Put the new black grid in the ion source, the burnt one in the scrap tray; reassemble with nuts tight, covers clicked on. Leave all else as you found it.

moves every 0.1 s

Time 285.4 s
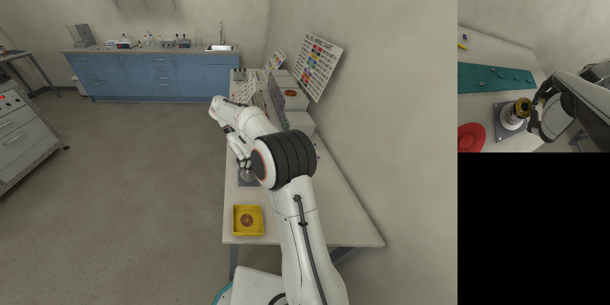C543 R519645380503600497572496431004t521549654i526585657m509562591r486559581l468559574e522557306

Rt503491501m500500509r500499508l501497507
Rm500500509r500499505l500499505
Rm500500507r500500504l500501504
Rm500500505r500500503l501500502
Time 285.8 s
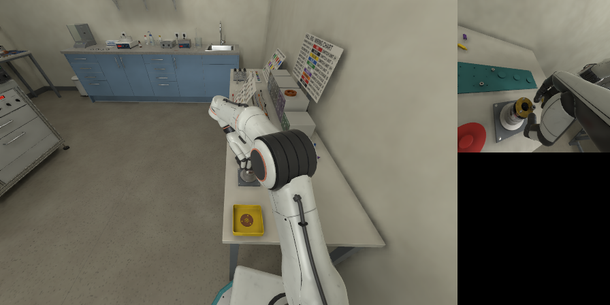C543 R519645380503600497572495431016t523540655i525594656m509562601r486557589l469557580e522557306

Rr500500503l501500502
Rr500500503
Rm500500501r500500503l500499502
R501498499r500501502
R501496499
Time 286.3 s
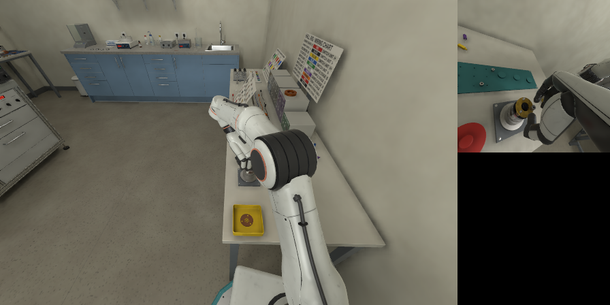C543 R519645380503600497572495431017t524540655i525594656m509562605r486557593l469556583e522557306

R501490499l501499501
R503486500
R507485503500497500500
R512487507500494500500
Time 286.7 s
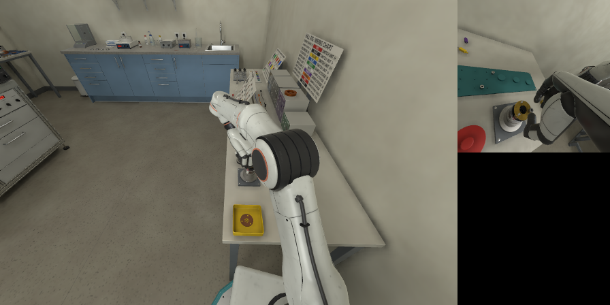C543 R520640381503600497574496433017t524540655i525594656m509562605r486557594l470555584e522556305

R520491512500491500500
R529496518500488500500
R537500524500484500500
R540509526501482499500
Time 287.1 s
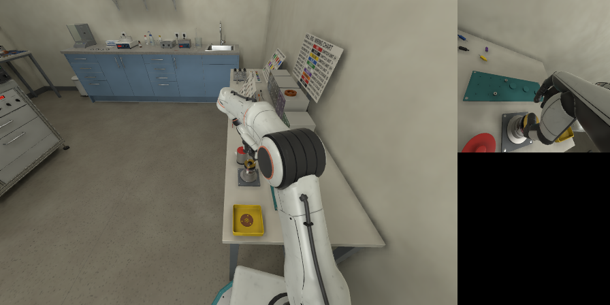C543 R532638389503600497585496447017t524540655i525594656m509562605r486557594l470555584e526556306

R539521526501480499500
R536531524501479499500
R531539520502480500500
R526541516502481500500
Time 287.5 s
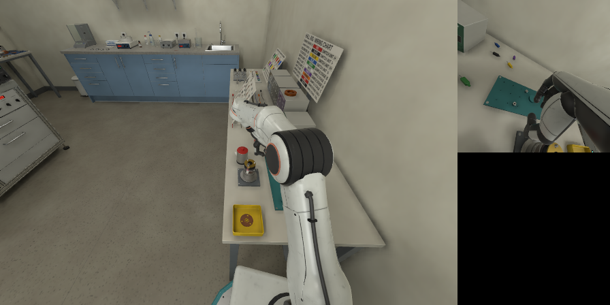C543 R547652400504600497597496475017t524540655i525594656m509562605r486557594l470555584e530557308

R520538513502484500500
R515530510503487500500
R511522507502491499500
R508513504502494499500
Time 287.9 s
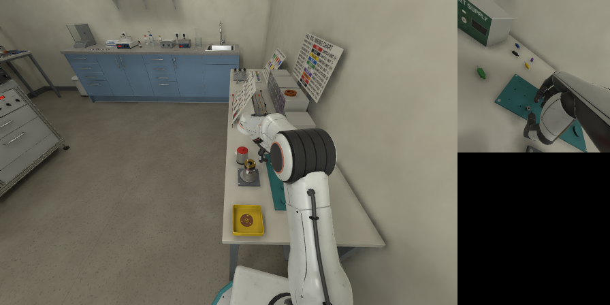C543 R554665405504600498600496495017t524540655i525594656m509562605r486557594l470555584e532558310

R503506501
hold
hold
hold
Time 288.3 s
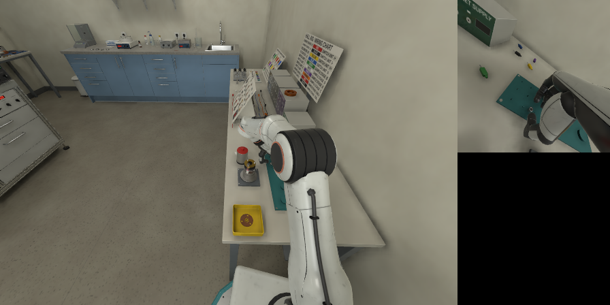C543 R555667406505600500600495497017t524540655i525594656m509562605r486557594l470555584e532558309

R501499499
hold
R501502499t501505500i500496501
R500507499
R500510499i500495500
R500508499t500502500i501494500
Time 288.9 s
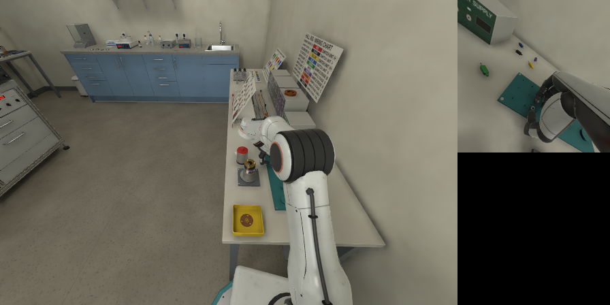C543 R555670406505600500600495497010t525544655i525590657m509562605r486557594l470555584e532559310

R500505499i501494500
Rt500502500i501495500
R501500499t500503500i500494500
Rt500503500i500494500
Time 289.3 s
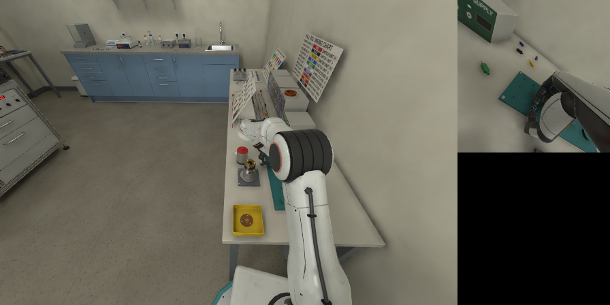C543 R555672406505600500600495497005t525546655i526584657m509562605r486557594l470555584e532560311

Rt500504500i501494500
Rt500504500i501494500
Rt500500499i500499500
Rt500501498i500498498m500500499r500500499
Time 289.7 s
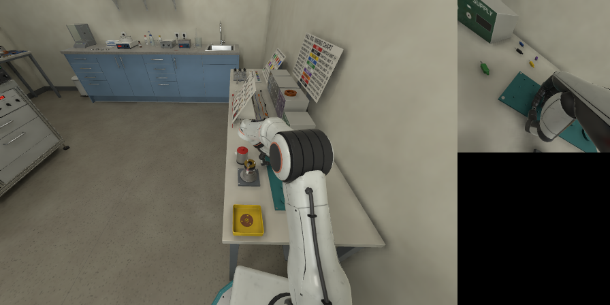C543 R555671406505600500600495497000t524549655i526579658m509561605r486557594l470555584e532560311

Rt501504497i501496497m500500496r500500496l500501497
Rt501507497i501494496m500500495l501501496
Rm500500495r500500496
R500495499t501507498i501494497m500500495r500500496l501501496
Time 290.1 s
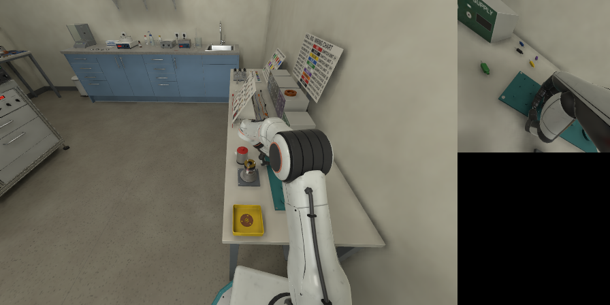C543 R555672406505600500600495497000t525550654i526578656m509562600r486557590l470556581e532560311

R500489499i501494498m500500496r499500496
R498481498500498500500m500500496r499500496l500501497
R495474496500495500500m500500496r500501496l500501497
R491466493500492500500
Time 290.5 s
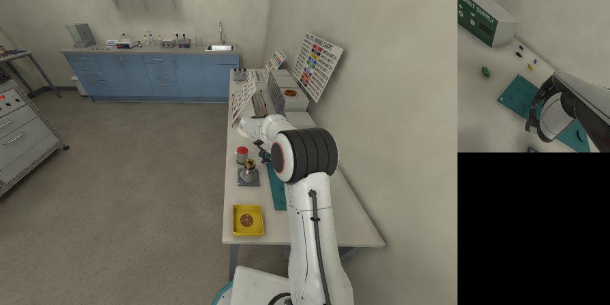C543 R554664405505600500600495501000t525550654i526578657m509562595r486557585l470557577e532556307

R487457491500489500500m500500496r500501496l500501497
R482451490500487500500
R475453486500486500500m500501497r499501497l500501497
R467464482499485500500
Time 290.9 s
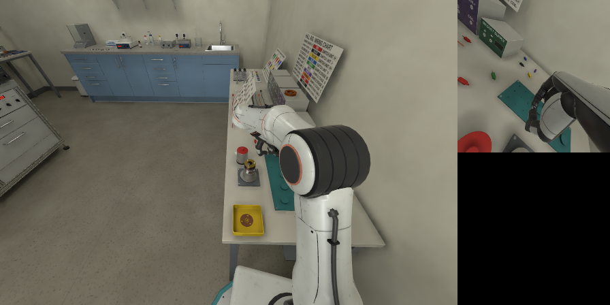C543 R545645401505600501598495520000t525550654i526578657m509562591r486558581l469559574e532546293

R459477479499485500500m500502498r500502498
R455489478499486501500
R457499478500487501500
R466505482500489501500r499502499
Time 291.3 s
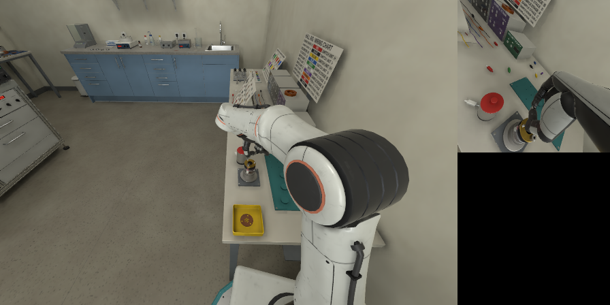C543 R527639393505600502591495541000t525550654i526578657m509564589r486560580l469559572e529541281

R478509488499493501500
R489508493499496501500
R496505497
R500500499
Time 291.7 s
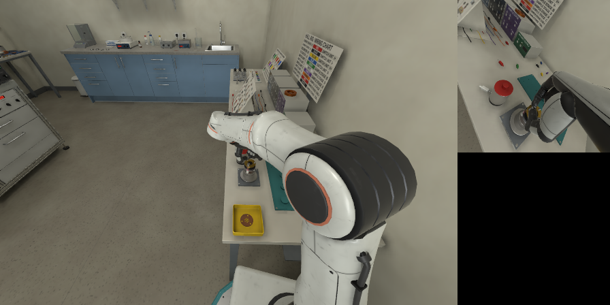C543 R520642389505600502588495548000t525550654i526578657m509564589r485561579l469559572e528540279

hold
hold
hold
R502500499
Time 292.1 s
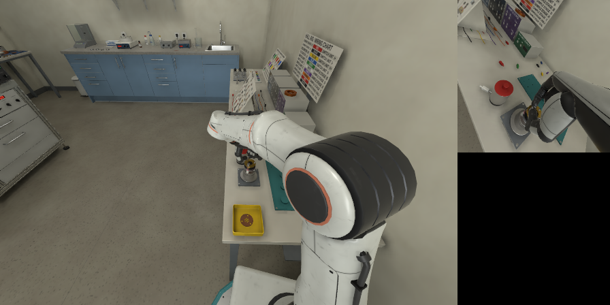C543 R520642389504600501588496548000t525550654i526578657m509564589r485561579l469559572e528540279

R503501500
R504502500
R503502500
R501501499
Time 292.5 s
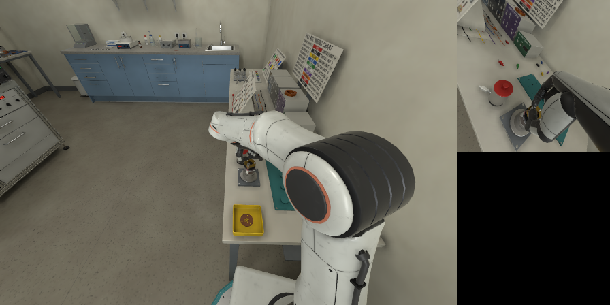C543 R521644390504600501588496547000t525550654i526578657m509564589r485561579l469559572e529540280

R500501499
hold
R501501499
R501501499
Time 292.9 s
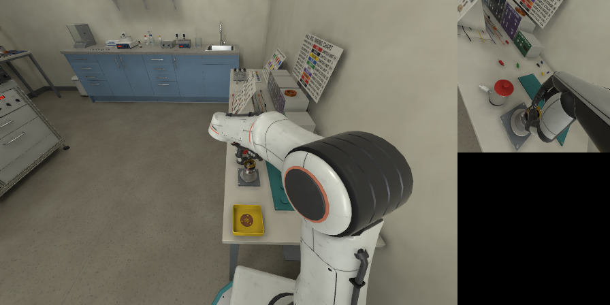C543 R521644390504600501588496547000t525550654i526578657m509564589r485561579l469559572e528540280

R501502499
R501501499
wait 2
Rt500503499i500496498
Rt500501500i500499500
Rt500499500i500501500
Rt500498500i500502500
Rt500498500i500502500
